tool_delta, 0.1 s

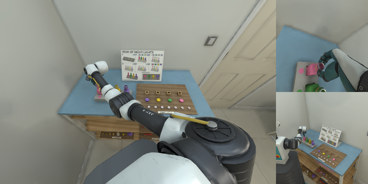R -331 537 542, -1 100 0, -85 0 52, 22, tips 14 28 124, 24 66 125, 6 65 125, -10 43 56, -22 41 51. Base. Head -32 49. Camera 680, 0 76 65, 100 0 0

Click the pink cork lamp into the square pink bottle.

R500500506500500500485t504523492i497485495m500492497r500500500l501499501 B500500500
